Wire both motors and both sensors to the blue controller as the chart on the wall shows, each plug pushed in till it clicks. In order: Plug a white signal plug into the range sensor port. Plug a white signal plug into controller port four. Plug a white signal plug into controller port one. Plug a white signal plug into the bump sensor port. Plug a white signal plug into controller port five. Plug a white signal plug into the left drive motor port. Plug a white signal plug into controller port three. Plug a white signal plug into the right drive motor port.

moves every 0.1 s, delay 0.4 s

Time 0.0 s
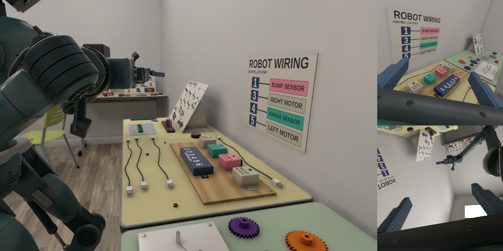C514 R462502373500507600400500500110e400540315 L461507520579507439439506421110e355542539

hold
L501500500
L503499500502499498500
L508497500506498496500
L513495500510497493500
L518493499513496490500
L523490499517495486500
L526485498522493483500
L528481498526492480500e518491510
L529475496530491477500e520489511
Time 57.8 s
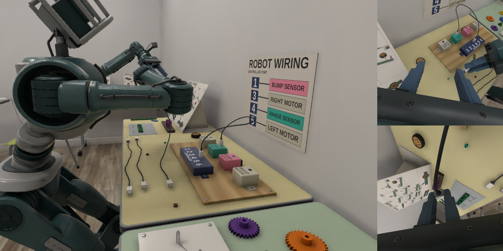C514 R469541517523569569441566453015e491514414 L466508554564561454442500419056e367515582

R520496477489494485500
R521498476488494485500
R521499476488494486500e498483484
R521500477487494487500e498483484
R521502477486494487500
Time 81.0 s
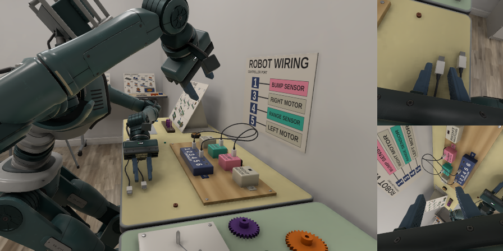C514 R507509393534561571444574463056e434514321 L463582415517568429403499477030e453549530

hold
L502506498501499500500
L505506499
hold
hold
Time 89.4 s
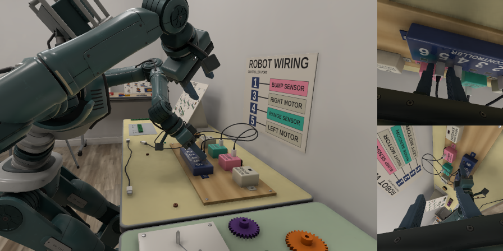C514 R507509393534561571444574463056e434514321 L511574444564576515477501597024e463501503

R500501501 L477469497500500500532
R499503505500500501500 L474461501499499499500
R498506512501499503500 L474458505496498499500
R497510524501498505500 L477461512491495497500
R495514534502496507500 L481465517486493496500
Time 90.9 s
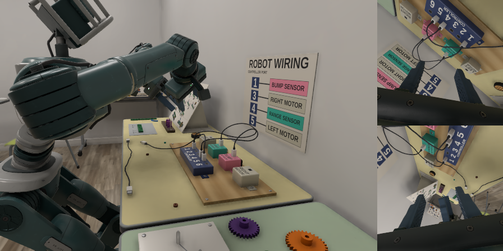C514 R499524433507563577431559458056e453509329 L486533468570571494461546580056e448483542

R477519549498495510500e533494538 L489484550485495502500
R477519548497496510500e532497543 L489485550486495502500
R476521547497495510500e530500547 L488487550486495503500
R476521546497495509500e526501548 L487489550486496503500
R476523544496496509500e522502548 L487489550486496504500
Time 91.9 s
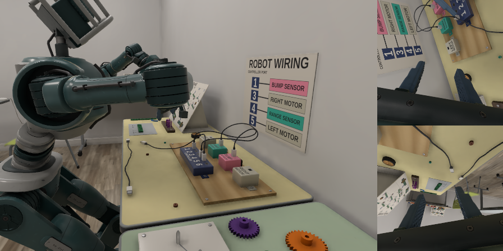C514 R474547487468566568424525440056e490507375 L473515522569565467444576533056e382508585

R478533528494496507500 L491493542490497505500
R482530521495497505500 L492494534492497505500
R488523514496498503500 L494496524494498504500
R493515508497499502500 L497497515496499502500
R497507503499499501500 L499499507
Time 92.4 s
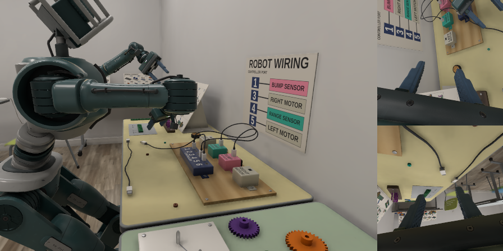C514 R461562505453567558427507432056e493515397 L468510545566562458437576514056e369513583

hold
hold
hold
hold
R497503503500500500474 L500500500
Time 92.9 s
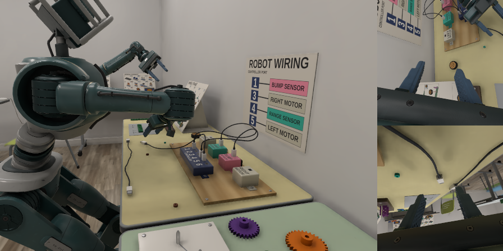C514 R457571510448567553429500430056e492522408 L466508555564562454433574506056e367514582

R494507506
R487514512
R483520516500499500500e495507521
R482525518
R484526516500499500500
R489521510
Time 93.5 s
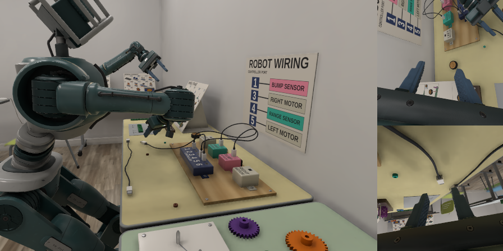C514 R454574513448567553429501430033e491523411 L466508555564562454433574506056e367514582

R494514505
R498506502500500500500
R499505501499500500470
hold
hold
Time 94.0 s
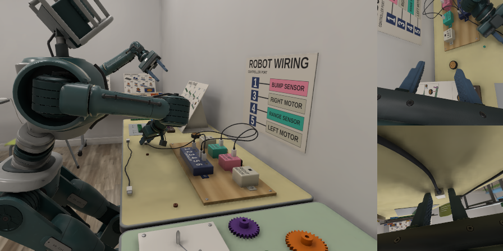C514 R447585519447567552430500428030e488529419 L466508554564562454433574506056e367514582

R498505501500500500500
hold
hold
hold
hold
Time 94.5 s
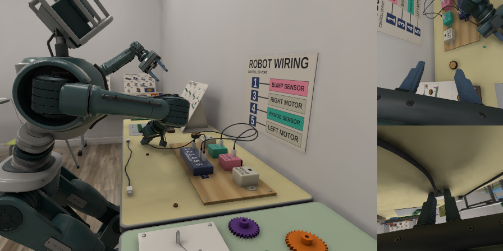C514 R447585520447567552430500429015e488529420 L466508554564562454433574506056e367514582

R499499501
R499491501
R503476500501500498500
R507465499503500496500
R511464498507500492500
R513468498510499488500
R515472498510499485500
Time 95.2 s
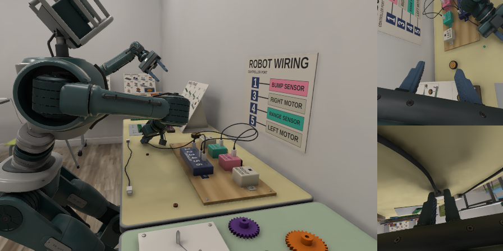C514 R447580520448567552430501428015e489526419 L466508555564562454433574506056e367514582

R515476498510500484500
R517478498509500483500
R518479497508499483500e498465491
R520480497506499482500e496463492
R521481497505500482500
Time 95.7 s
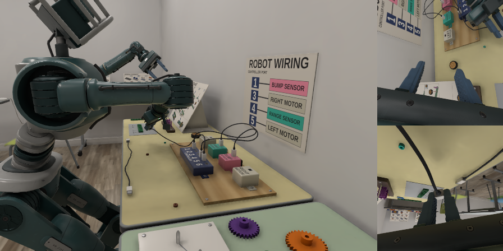C514 R454564519463568563434528430015e491511413 L466508555564562454433574506056e367514582

R522482497504500481500
R524483497503499481500
R525485496501499481500
R525486496500499481500
R526487496499499481500
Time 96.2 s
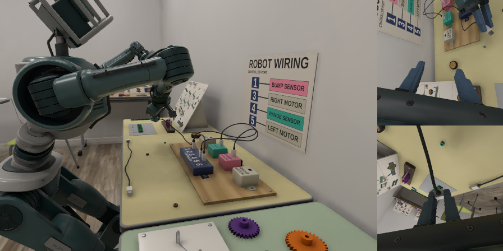C514 R465553517485569570448555434015e489493409 L466508555564562454433574506056e367514582

R527488496498500481500
R528489495497500481500
R527491495495499481500e490482502
R527492496494499482500e490484505
R528494496493499482500e490485506
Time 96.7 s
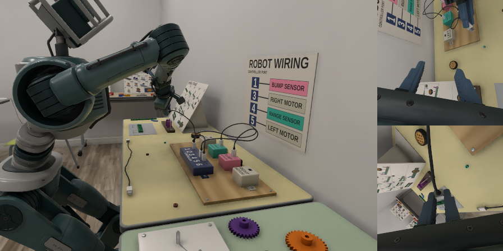C514 R477546515506571570469568434015e486484407 L466508555564562454433574506056e367514582

R529495495492499483500
R528497495490498483500
R528499495489498484500
R528501495488499485500
R527503495487499486500
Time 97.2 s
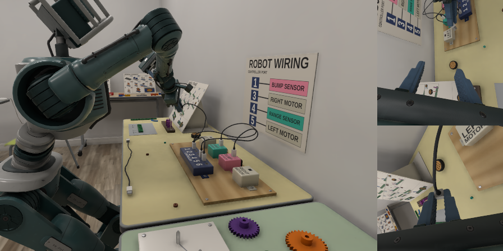C514 R493542512531572562496566425015e480474409 L466508555564562454433574506056e367514582

R527505495486498486500
R526507496486498487500
R525509496485498488500
R522512496484498490500
R521515496483498491500
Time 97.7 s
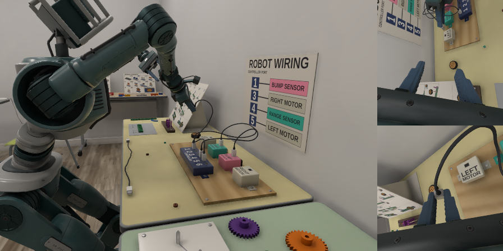C514 R506542510547574549513549414015e477472414 L466508555564562454433574506056e367514582

R519519496483498492500
R517524497484498493500e505522519
R514530498487499496500e512532512
R510533498492500498500e515536506
R506528499e512529501
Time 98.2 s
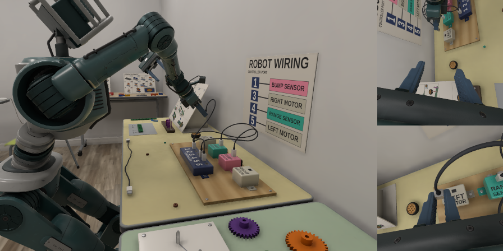C514 R519550508561575527524515404015e475476427 L466508555564562454433574506056e367514582

R503518500e508519500
R501509500
R499503500500499500500
hold
R500500500
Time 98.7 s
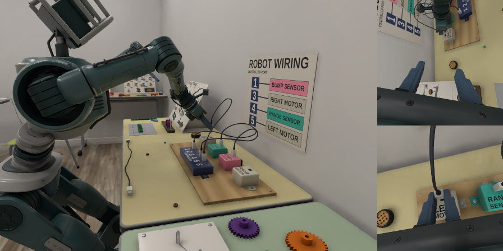C514 R524564507564575517525501403015e481491430 L466508555564562454433574506056e367514582

hold
R500501500
R499504500
R499506500501500499500
R499507500
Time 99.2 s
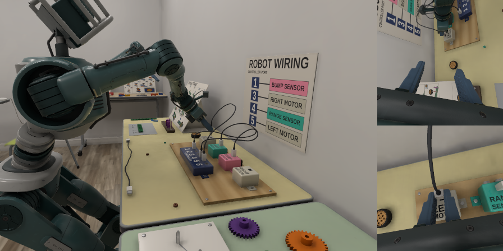C514 R524565507564575518526501403015e481491430 L466508555564562454433574506056e367514582

R500507500e503508500
R500508501e505513498
R500509500e505513498
R500512500500500501500
R500515500
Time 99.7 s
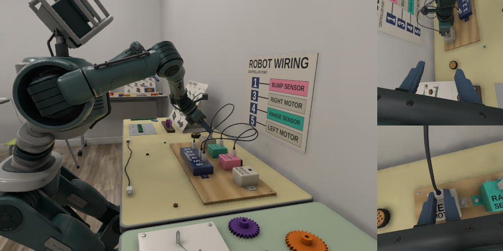C514 R524568507564574518526501403015e482493430 L466508555564562454433574506056e367514582

R500516500
R500517500
R500514500
R500512500
R500505500
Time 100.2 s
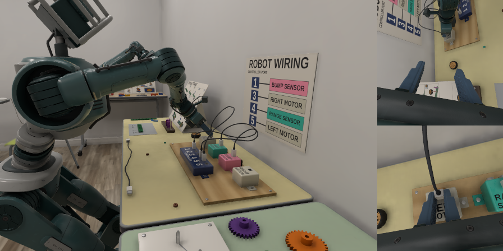C514 R524571507565574518525502403015e483497430 L466508554564561454433574506056e367514582

R500499500
R500498501
hold
hold
hold
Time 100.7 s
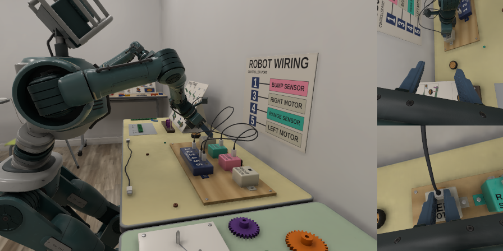C514 R524571507565574518526501403015e483497430 L466508555564562454433574506056e367514582

R499498500501500499510
R499498500501500499509
hold
hold
R500499500 L500501499
R496495499 L501503494499500501500
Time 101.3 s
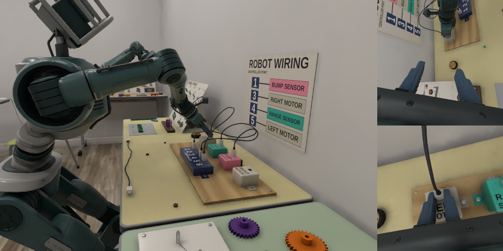C514 R524571507565574518526502403021e483497430 L466508555564562454433574506056e367514582

R491488497 L503507487498500502500
R483478493 L504512475496500503500
R477468490500500500532 L505516464495499505500
R476461486502501501500 L503518455494499506500
R478459482506503502500 L502519450493499506500
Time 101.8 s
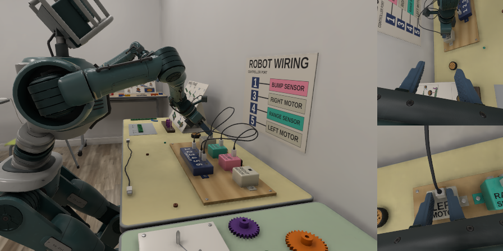C514 R522568506565574518525502403024e483495429 L467510552563562453432573505056e367514582

R482462478511505502500 L500518446493499507500
R487467475515507504500 L497517445493499507500
R491470472517508505500 L496517445493499507500
R492472469517508506500 L496516446493499507500
R494474465516507506500 L499513446493499508500e535489502
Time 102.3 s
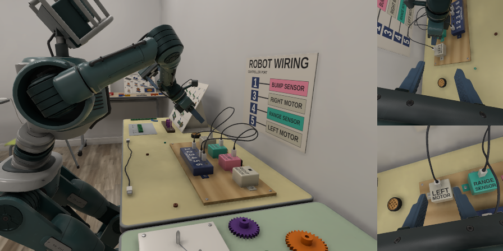C514 R511549498564573523522511403056e482480417 L468519528557563448424565496056e372513584

R496475460517507507500 L504511445493499509500e547484500
R497476456517507508500 L508509445494498508500e556482495
R498478454516506509500 L509510444494498508500e561484490
R499479452515506509500 L506511445495499508500e561485485
R499481450515506510500 L503513445495499508500e560486479
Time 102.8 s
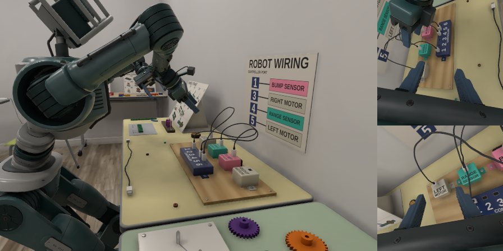C514 R507534481561570537507542409056e482475389 L467527499549564441416553487056e389508585

R500483449514506510500 L499515445495498507500e557489475
R500484449513505510500 L495517446495498507500e555492470
R501484449513505511500 L491520447496499507500
R501486449512505511500 L487521449496499507500
R502487448512504511500 L483524452496498507500
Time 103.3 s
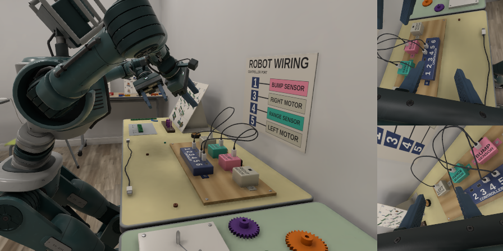C514 R506523455554567550488565425056e472484353 L469534470541565436409538481056e421501576

R502488448511504511500 L479526455496498507500
R502488447510504512500 L475529458496498508500e537523457
R502489448510504512500 L474531461496498509500
R503490448509504512500 L478535463497498510500
R503491450508503512500 L484536464497498510500
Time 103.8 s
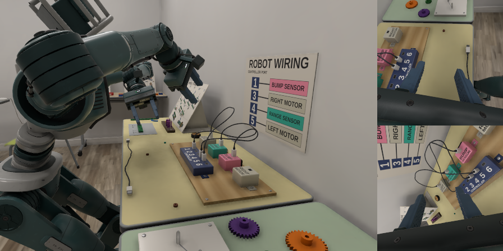C514 R506516430547564560471576442056e455498332 L462544446534566433406526477056e442502560

R502492456507503511500 L492537467497498509500
R502494464506502509500 L499532473498499508500e506530476
R502496476503502506500 L502523482499499506500e503517485
R501498485502501504500 L502515491499500503500e501508494
L501507497499500501500e500504499
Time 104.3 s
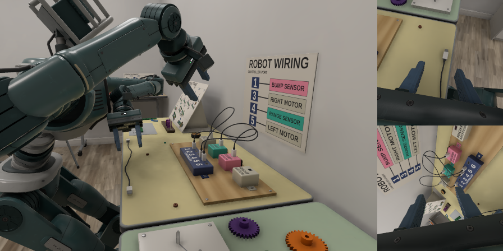C514 R507510401537562569450576459056e437515322 L450564424524567430404506473056e459524534

L501502499e500502500
R500500500 Le500501500
L500500500
L501500500500500500474
L502503497
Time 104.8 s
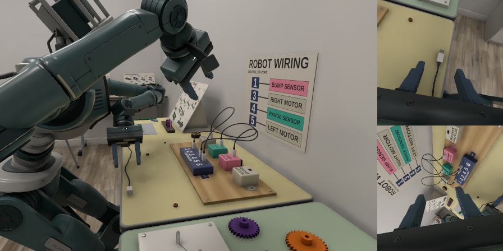C514 R507509394534561571444574463056e435516321 L451571419521568429404500472056e460529530

L503507491500501500500
L504514483500502500500
L505521478500503500500
L506525477501503500500
L505525480501503500500
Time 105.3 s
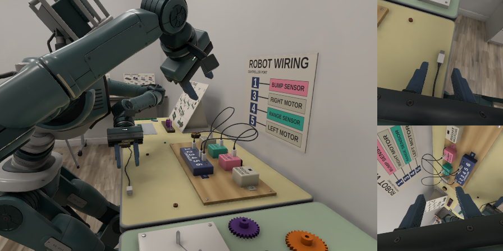C514 R507509394534561571444574463056e435516321 L452572418521568429404500472039e460529530

L503520488500503500500
L502513495
L501506498e500501498
L500502499500500500470
hold
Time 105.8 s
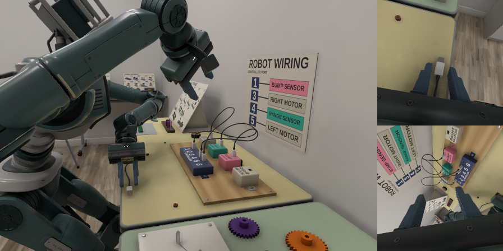C514 R507509393534561571444574463056e435516321 L454583407517568429403500477030e461536520

hold
hold
hold
hold
hold
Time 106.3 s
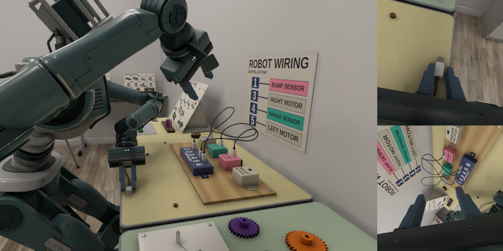C514 R507509394534561571444574463056e435516321 L454584406515567428402499479015e461537519

hold
L502496501
L502487503
L499471505
L498459508501500499500e506468507
L498450511502501495500e506459507
L499448513503503490500e504453508
L499451514505504486500
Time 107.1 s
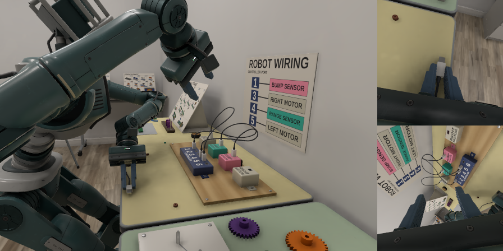C514 R507509393534561571444574463056e435516321 L454581407516568428402500478015e461533520

L500455514507504484500
L501459515508504483500
L502460516509505483500
L504463517509505483500e489455508
L505465518510505484500
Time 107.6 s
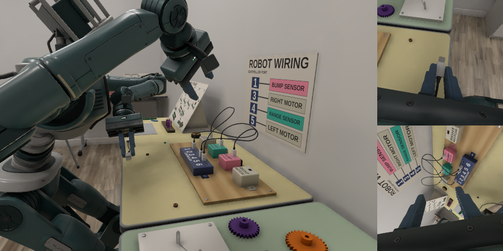C514 R507509394534561571444574463056e435516321 L453556414524569431403517483015e463510523

L508467519511505484500
L510470520512505485500
L513473521513504486500
L515475522514504487500
L518479522515505487500
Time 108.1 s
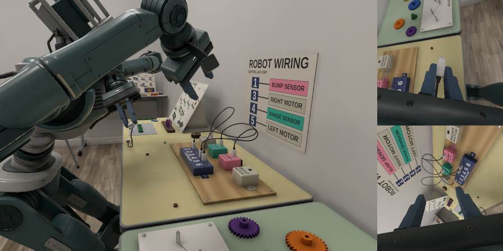C514 R507509394534561571444574463056e435516321 L455536423540569440412548497015e457487527

L520483522515505488500
L522488522515505489500
L524491521516505489500
L526494521517505490500
L527497521517505491500
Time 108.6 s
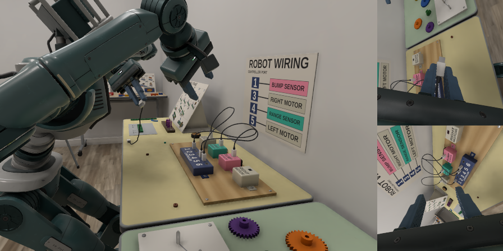C514 R507509394534561571444574463056e435516321 L463523434553571453428567519015e448475534

L528501520518505492500e494494503
L528504519518505493500e496495500
L527507517518505494500e500497497
L527510516518506495500e502499496
L527514515519506495500
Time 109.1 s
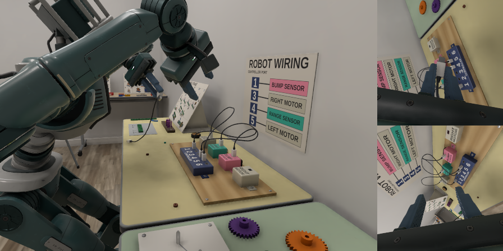C514 R507509393534561571444574463056e435516321 L477520445562572468444569546015e444472537

L526517514519506496500
L523520513519505497500
L521523511519505499500
L520525509519506500500
L518528507519506500500
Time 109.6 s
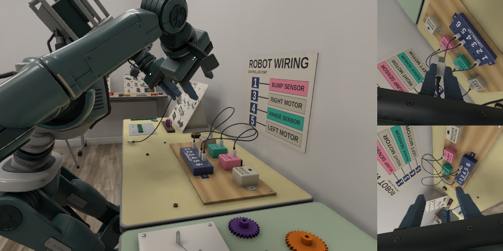C514 R507509394534561571444574463056e435516321 L491525454567573485457554572015e445472535

L515531506519506501500
L512534504519506502500
L510539503517506503500
L508544502515505504500
L505546501510503503500
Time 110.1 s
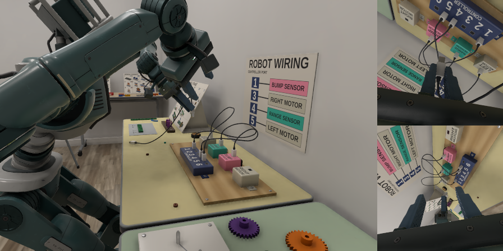C514 R507509394534561571444574463056e435516321 L502539458568573503467526591015e451475525

L503543500505502501500
L501532500
L500519500
L500508500
hold
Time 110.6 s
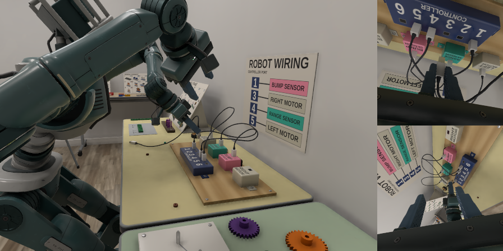C514 R507509393534561571444574463056e435516321 L507561460565574517474501597015e458484515

L500500500
hold
L500501500
L500504499500501501500
L500508499500501502500
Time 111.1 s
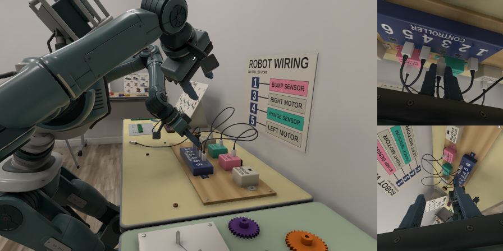C514 R507509394534561571444574463056e435516321 L507568460565574517475500597015e459487514

L500508500
L500507500
L501507500
L501509500
L500512500
L500515500499501501500
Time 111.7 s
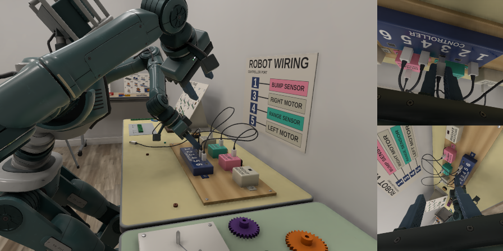C514 R507509394534561571444574463056e435516321 L507571459564575516476500597015e460489513

L500516500e502506497
L500516500499500502500e502507496
L500515500
L500514500
L500507500
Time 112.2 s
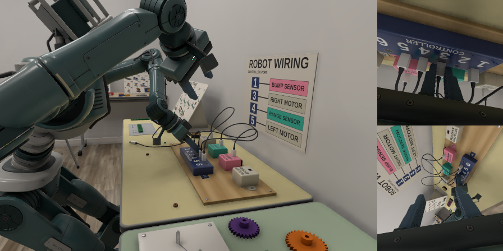C514 R506509394534561571445574463056e435516321 L507574459565574515476501597015e461491512

L500500500
L500498500500500502500
hold
R500499500
hold
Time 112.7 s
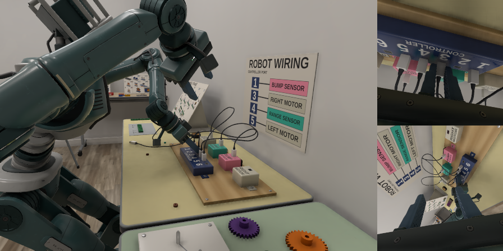C514 R507509393534561571444574463056e435516321 L507574459564575516476500597015e460491512

L500498500500500500510
L500498500500500500509
hold
hold
R500501501 L499500499
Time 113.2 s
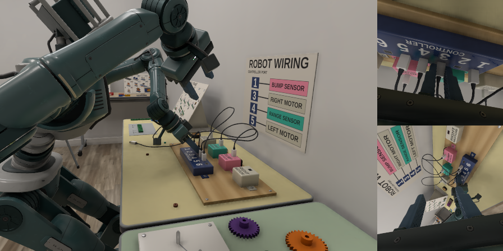C514 R507509394534561571444574463056e435516321 L507574459564575516476500597019e460491512

R499503505500500501500 L496496499
R498506511500499502500 L491490498
R496510522501497504500 L484478497
R493514532502495506500 L477468496499500500532
R489517541502494508500 L474460499497499499500
R487518547502494510500 L475459504495497498500
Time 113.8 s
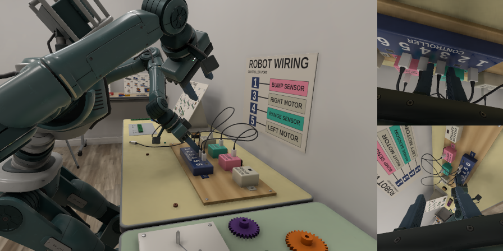C514 R507510396533562571444574463056e435515321 L505572459564575516476500597024e460489513

R485519551502494510500e522484510 L478461510490495496500
R483518551502494510500e524481512 L482466514486493495500
R481517551501494509500 L484469519483493495500
R481517550500494509500 L485471524482493496500
R479516550500493510500 L486472529482493497500
